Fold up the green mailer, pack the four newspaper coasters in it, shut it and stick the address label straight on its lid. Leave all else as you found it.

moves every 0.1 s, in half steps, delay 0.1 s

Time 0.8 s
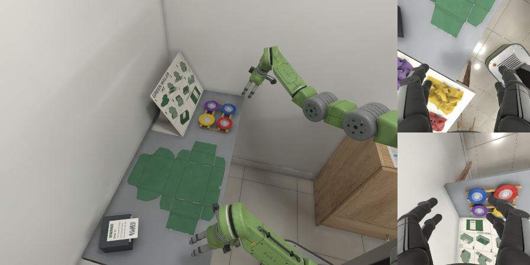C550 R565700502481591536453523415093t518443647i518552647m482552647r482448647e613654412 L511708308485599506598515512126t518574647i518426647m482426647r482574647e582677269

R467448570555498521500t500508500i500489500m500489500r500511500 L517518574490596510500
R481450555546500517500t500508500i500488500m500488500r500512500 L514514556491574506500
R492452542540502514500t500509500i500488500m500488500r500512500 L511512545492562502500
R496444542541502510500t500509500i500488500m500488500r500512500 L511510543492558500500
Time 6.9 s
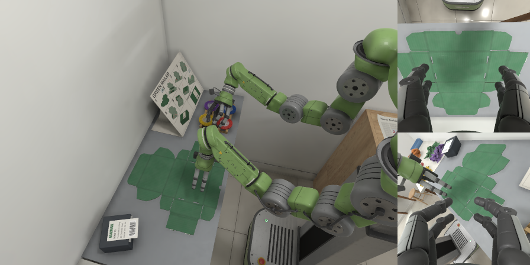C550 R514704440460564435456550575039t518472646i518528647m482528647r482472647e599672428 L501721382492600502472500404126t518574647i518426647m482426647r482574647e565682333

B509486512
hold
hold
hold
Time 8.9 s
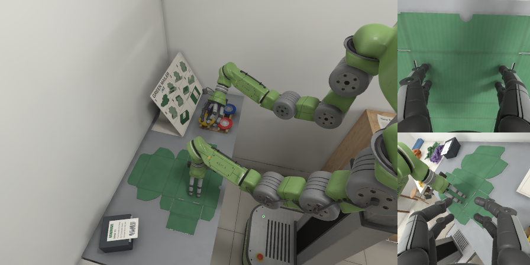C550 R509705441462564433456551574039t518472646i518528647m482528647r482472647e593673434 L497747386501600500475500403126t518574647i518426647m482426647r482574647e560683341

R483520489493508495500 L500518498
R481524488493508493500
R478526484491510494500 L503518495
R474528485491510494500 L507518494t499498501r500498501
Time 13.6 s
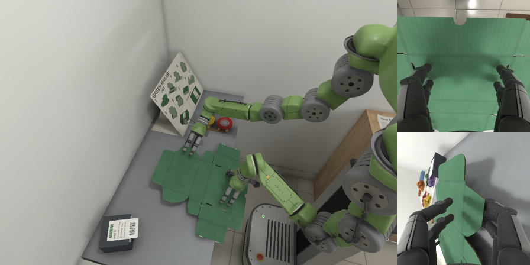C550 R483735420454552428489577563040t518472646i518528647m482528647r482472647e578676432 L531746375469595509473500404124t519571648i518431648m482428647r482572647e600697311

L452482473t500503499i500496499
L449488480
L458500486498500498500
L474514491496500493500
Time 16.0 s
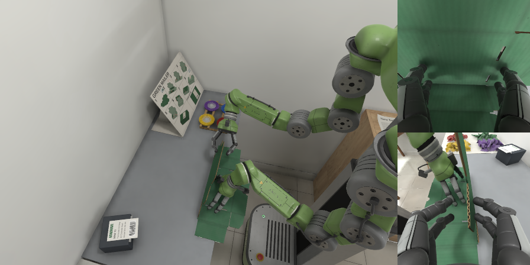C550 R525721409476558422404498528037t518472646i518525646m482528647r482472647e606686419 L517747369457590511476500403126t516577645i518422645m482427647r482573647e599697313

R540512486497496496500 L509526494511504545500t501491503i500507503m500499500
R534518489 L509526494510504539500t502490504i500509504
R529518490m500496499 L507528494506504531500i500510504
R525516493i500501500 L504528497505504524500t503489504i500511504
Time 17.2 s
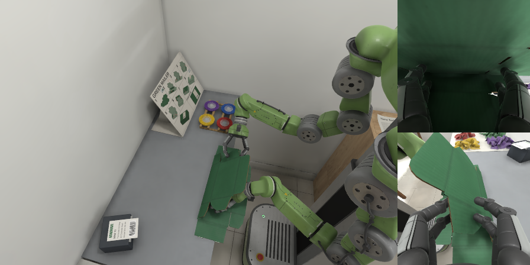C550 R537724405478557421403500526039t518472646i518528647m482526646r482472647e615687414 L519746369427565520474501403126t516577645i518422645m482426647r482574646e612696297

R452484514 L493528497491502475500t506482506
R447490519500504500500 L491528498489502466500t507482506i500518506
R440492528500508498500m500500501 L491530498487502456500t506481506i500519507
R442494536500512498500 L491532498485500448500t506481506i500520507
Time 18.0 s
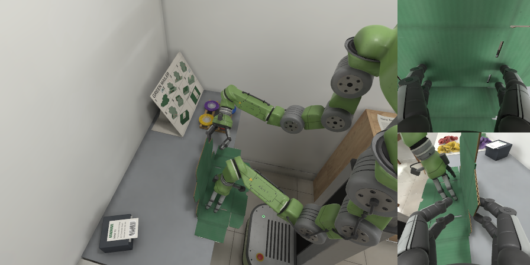C550 R517720419471556423408505539040t518472646i518528647m482527647r482472647e600684424 L516748370479598505472499404126t520576646i518423645m482426647r482574646e592697318

R503502555496512493500m500501500 L503528495493496467500i500524507
R529506531502500510500 L507524494496496482500t502480505
R561512508512486530500 L511520494i500524506
R592522490520476549500 L511510492t499482505
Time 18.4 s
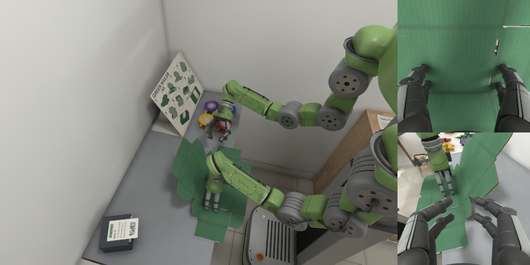C550 R518721429467555423410508544040t518472646i518528647m482527647r482472647e599682429 L515749370499600500472500404126t522573646i518425646m482425646r482574646e579693327

R612530479525468564500 L508496490
R615536475527464572500 L502490487t498488503
R607540474527464572500 L491492486t499495501i500509502
R592550473525464574500 L485498485t498509498i500494499
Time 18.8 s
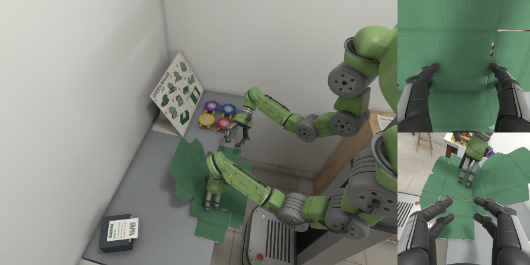C550 R543728426458552425413454518040t518472646i518528647m482528647r482472647e617689416 L515747368500600500473500404096t521557651i518445651m482426647r482574646e579692326

R582566473525462581500 L487506488t498515496i500483496
R574578473524462587500 L495516495t498514496i500482495
R566580474522462587500 L500526498t499509497
R554568473519470572500 L502528500i500492497
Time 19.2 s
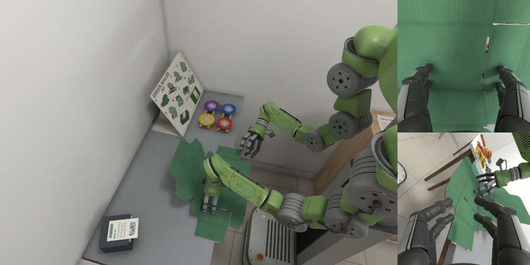C550 R560742420450536421456411487040t518472646i518528647m482528647r482472647e625694406 L513749367500600500473500404125t519571647i518431648m482426647r482574646e578692326

R540548474513482544500 Li500494498
R523530463506490521500 L505524497
R506514448 Lt499501500r500498501
R490506433502498500500
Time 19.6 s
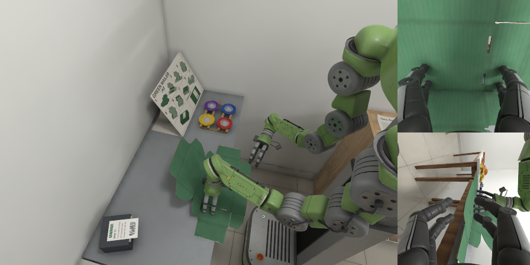C550 R567751413451527417487404477040t518472646i518528647m482528647r482472647e625697405 L512749367499600500473500404126t519574646i518425646m482426647r482576646e577692326

R478502421 Li500498500
R470500420
R466500425 Lr500497501
R469492447495506487500 Li500499500
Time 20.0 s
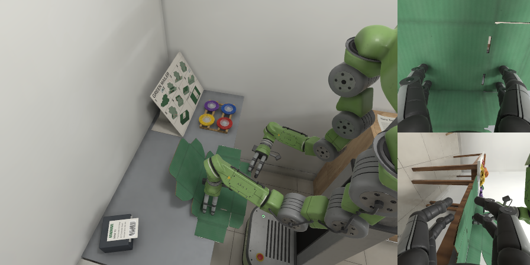C550 R563751399452528417486404476040t518472646i518528647m482528647r482472647e633696396 L512749367499600500474500404126t519574646i518425646m482426646r482575646e578692327

R472474475489514464500
R473454495483524438500 Lt499500500m500501500r500497502
R468444504479532418500 Li500500499
R461446508478538411500 Li500501500
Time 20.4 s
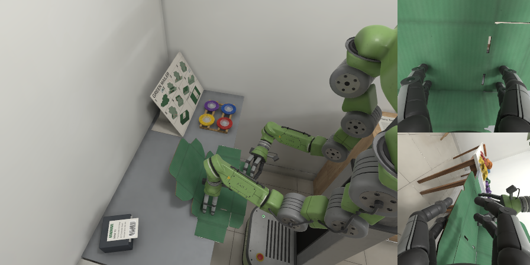C550 R557745392453537420452413488040t518472646i518528647m482528647r482470647e639694394 L512749367499600500473500404126t519574646i518425646m482426646r482575646e578692327

R451458512482540412500r500504499
R447470513493540414500r500509498 Lt499500501m500501501
R445480511504540411500r500512498e459502549 Lr500496501e507502496
R447486509516536419500r500514497e441504549
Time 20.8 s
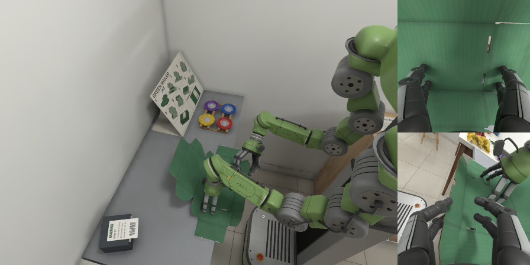C550 R548738394463560429409461515040t518472646i518528647m482528647r482463648e638691400 L512749367499600500474500403126t519574647i518425646m482426646r482575647e578692327

R449492508524526438500r500516497 L505524495i500501501r500496501
R450496506526514458500r500517497 Li500502501r500496501
R454500505525506472500t500501500i500497499m500498500r500509498 Lt499499500
R456504505523502483500t500504499i500490497m500491498r500512497
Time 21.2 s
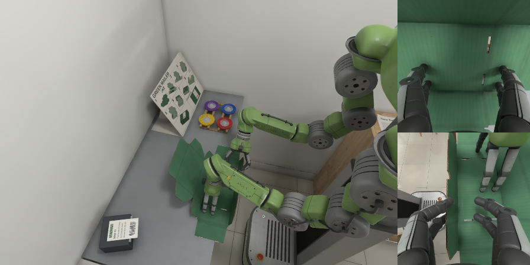C550 R540737396480581444404495527038t519474646i518528647m482528647r482464647e625691409 L512749367499600500474499403126t518574647i518425646m482426646r482574646e578692327

R460510504517498492500t500507499i500484496m500485496r500519496
R466514505510498498500t500506498
R475518505t500499500i500496499m500496499r500515498 Li500503502m500502501
R483516506t500493502i500504501m500504501r500511499 Lr500497502
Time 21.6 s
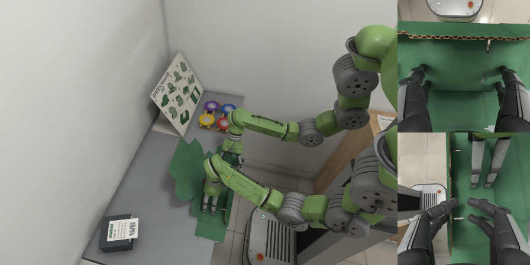C550 R531738398487588455404500527012t519485643i518514643m482514643r482465646e615690411 L512749367499600500474500403126t518574647i518425646m482425646r482574646e578692327

Rt500491503i500507502m500507502r500507499 Li500504502
R498508500t500490503i500507502m500507502r500505500
R500508500i500506502m500506502r500505500 Li500504501
Rt500491503r500505500
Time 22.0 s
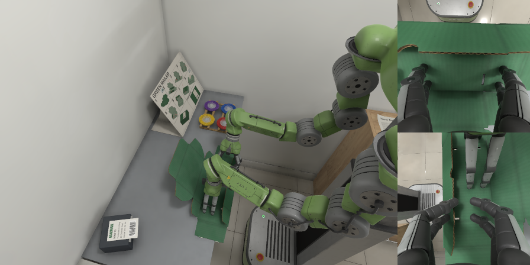C550 R530739398487588455404500528021t519483643i518520645m482521645r482463647e613690411 L512749367499600500474500403126t518574647i518425647m482426647r482574647e578692327

Rt500491503i500503501 Li500504501
Ri500502500m500502500r500505499 Li500505502r500497501
R515504495i500502500m500502500
R537494490 Li500505502
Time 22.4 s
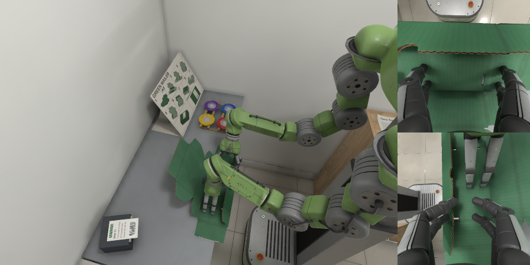C550 R530739398486588455404499528026t519481644i518524646m482524646r482462647e613690411 L512749367499600500474500403126t518574647i518425646m482426647r482574647e578692326

R555496489t500491503 Lt499498500
R565510491i500501500m500501500
R557520507r500503500 Li500506502
R541522532
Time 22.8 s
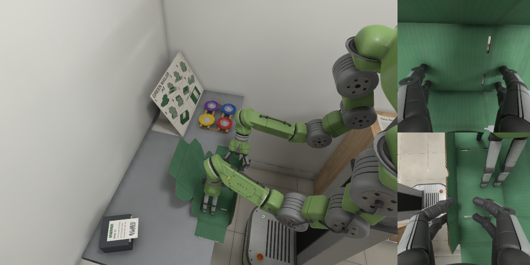C550 R541738397486588455404499528033t519476646i518525646m482526646r482463646e622690409 L512749367499600500474500403126t518574646i518425646m482426647r482574647e578692326

R532518569 Lr500497500
R534514607
R531512610t499500500i500499500m500499500r500503500 Li500507503m500503501
R522512589502498498500r500503500 Lt500497502
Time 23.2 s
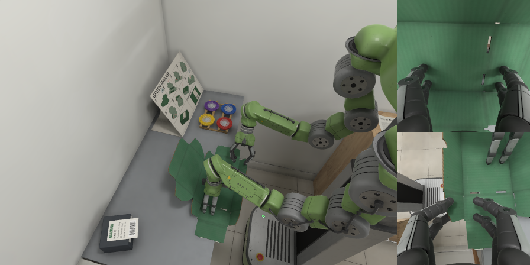C550 R548741414486588455404499527036t519474646i518525646m482526646r482466646e626690408 L512749367499600500474500403126t518575646i518425646m482426647r482574646e578692326

R480514563504498497500t500499500i500502500m500502500r500506500 Lr500497502
R426514546505498497500
R379514539507498496500
R355512540508500498500e375490560 Li500507503e505502497
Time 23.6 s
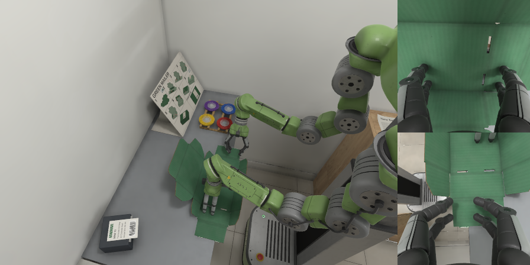C550 R540743427488589456404500526038t518473646i518527646m482527646r482471646e616690414 L512749367499600500474500403126t519575646i518425646m482426647r482574646e578692326

R375508525508500500500e395486544
R421504502e438490519 Lt499496502e505504497
R460502473
R480500451502502502500
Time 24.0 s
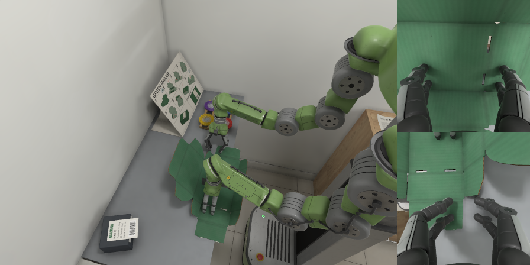C550 R519745432490590459403500526038t518473647i518527646m482528646r482472646e594687423 L512749367499600500474500403126t519575646i518425647m482426647r482574646e578691326

R511500453 Li500508502
R549498468
R560492474
R545484468 Li500508503r500496502
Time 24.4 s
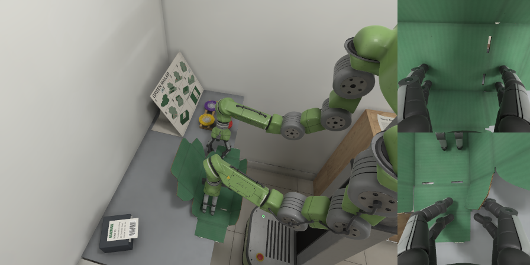C550 R523745423488591460404499527041t518473647i518530647m482528646r482472646e599689419 L512749367499600500474500403126t519575647i518426646m482426647r482574647e578691327

R520482459 Lt499495501
R503484453i500497500
R490488449 Lr500496501
R483496448 Lm500502501
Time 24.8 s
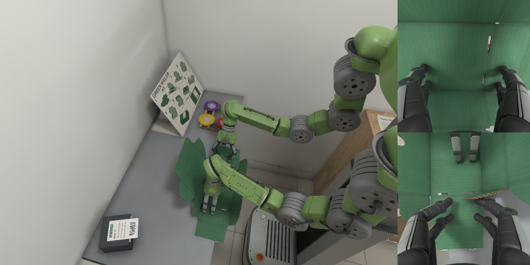C550 R527741415488591460404499527040t518473647i518529647m482528646r482472646e607689415 L512749367499600500474500403126t518575646i518425646m482426646r482574647e578691326

R474504452i500498500
R465512458 Lt499495502
R463518467 Li500509504
R467522478
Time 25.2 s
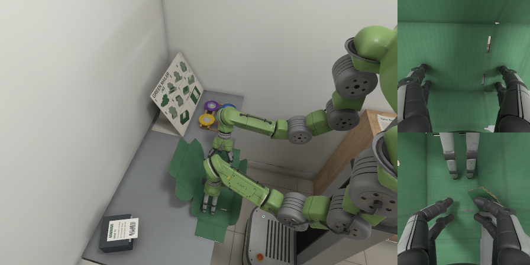C550 R521742404489591460404500526037t518473647i518526647m482528646r482472646e604689414 L512749367499600500474500403126t518574646i518425646m482426646r482574646e578691326

R479516488i500501500
R497504496 Lt499495502
R523488512i500502500m500501501 Li500510503m500503501
R547476531
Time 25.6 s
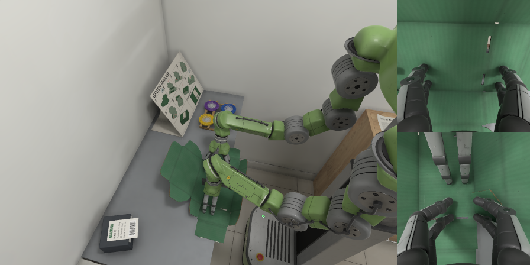C550 R518744402489591460404500526037t518473647i518526647m482527646r482472646e600689413 L512749367499600500474500403126t518574646i518425647m482426646r482574646e578691326

R550478553i500502500 Lr500497502
R537490574i500501500
R541502580513500495500e516506507 Le507504496
R560510576533500489500 Li500510504
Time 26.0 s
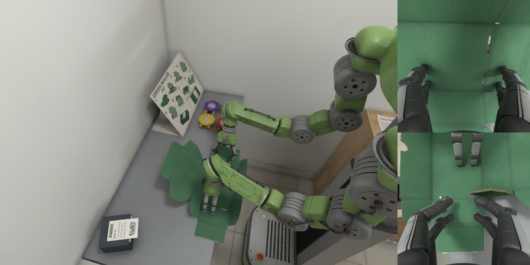C550 R528741415488591461404499527039t518473647i518528647m482528647r482472646e607689414 L512749367499600500474500403126t518575646i518426646m482426646r482574647e577691327

R584514552538500488500 Lt499494503
R598514519529500490500 Lr500496501
R614514489517500494500
R631512471
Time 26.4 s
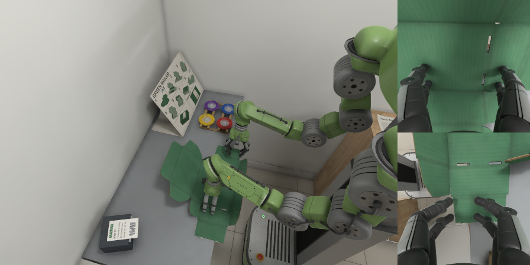C550 R547744425494598481404499527039t518473647i518528647m482528647r482472646e619691411 L512749367499600500474500403126t518574647i518426647m482426647r482574647e578691326

R618510466 Lm500502501r500497501
R583508467
R541506461
R504504448 Lt500494501i500511503
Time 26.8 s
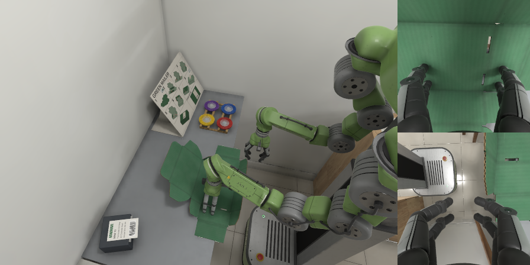C550 R569745418494598484404499527039t518473647i518528647m482528647r482472646e643688402 L512749367499600500474500403126t518574647i518426647m482426647r482574647e577691327

R466500462494498499500
R428496496482498504500
R415492511476500505500
R423488503473500506500 Li500511504
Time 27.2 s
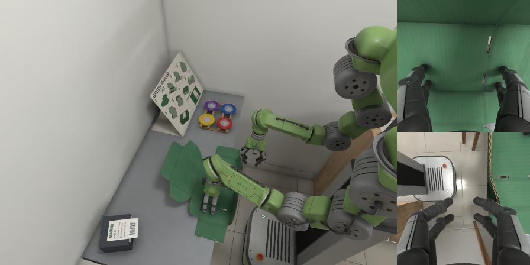C550 R560745413493597476403499526037t518473647i518526646m482528647r482472646e640689404 L512749367499600500474500403126t518574646i518426646m482426647r482574647e577691326

R440488488477500507500i500503501
R456490472483500506500 Lt500494503
R469494457489500504500
R478498451i500502500
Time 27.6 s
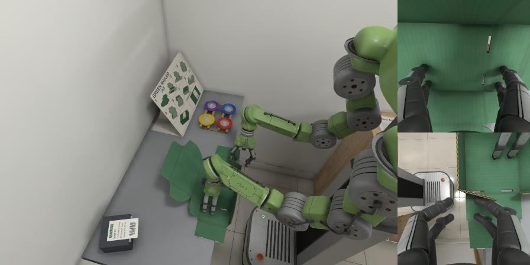C550 R548742409489592461403500526039t518473647i518527647m482528647r482472646e628689408 L512749367499600500474500403126t518574646i518426646m482426647r482574647e578691326

R492502449496500501500 Lt500493502
R504504450
R515510454
R522514459500500500500
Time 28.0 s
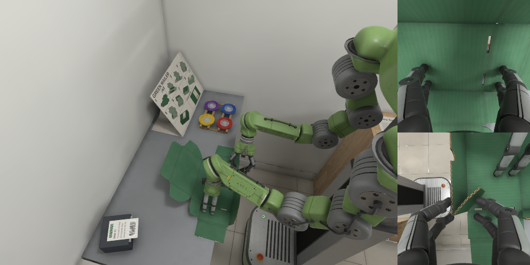C550 R547743398489591459404500526041t518473647i518530647m482528647r482472646e629690408 L512749367499600500474500403126t519574646i518426646m482426647r482574647e578691326

R519514472i500499500 Li500512504
hold
Ri500498500 Lt500493503
hold
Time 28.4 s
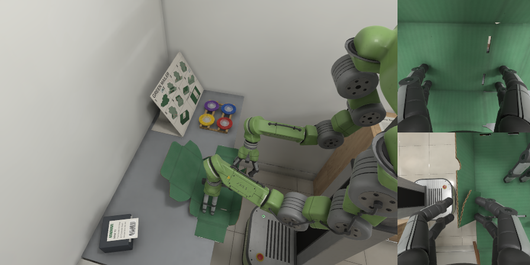C550 R550745394488591460404499526040t518473647i518529647m482529647r482472646e633690408 L512749367499600500474500403126t519574646i518426646m482426647r482574647e578691326

Li500512505
R483500508
R457496521
R453494530
